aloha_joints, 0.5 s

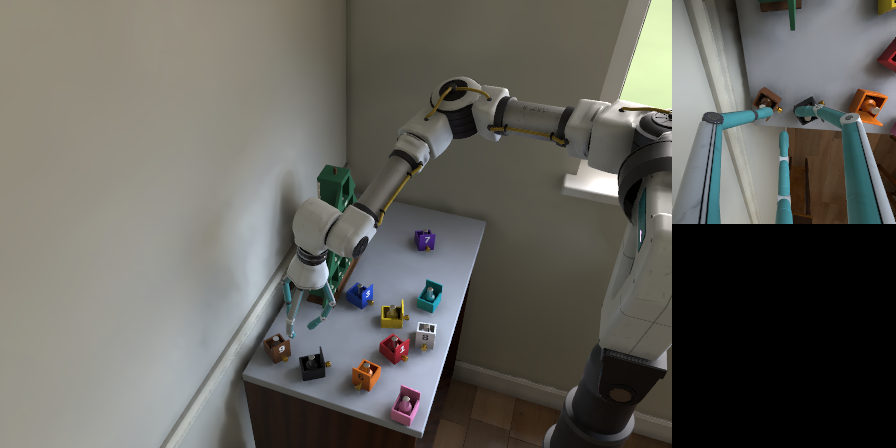R joints 83 23 -110 93 73 -60 -73, 621 -13 896, 15 9 -98, -86 50 -9, 40, tips 0 -27 199, 23 13 200, -23 13 200. Torso joints 482. Base. Camera 210 759 1912, 29 -71 -64, -93 -37 -1
[1.446, 0.402, -1.919, 1.627, 1.276, -1.056, -1.281, 0.23, 0.000, -0.027, 0.199, 0.023, 0.013, 0.200, -0.023, 0.013, 0.200, 0.482, 0.000, 0.000, 0.000]

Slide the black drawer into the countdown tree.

[1.304, 0.593, -2.002, 1.952, 0.734, -0.937, -0.981, 0.23, 0.000, -0.027, 0.200, 0.023, 0.013, 0.200, -0.022, 0.013, 0.200, 0.482, 0.000, 0.000, 0.000]
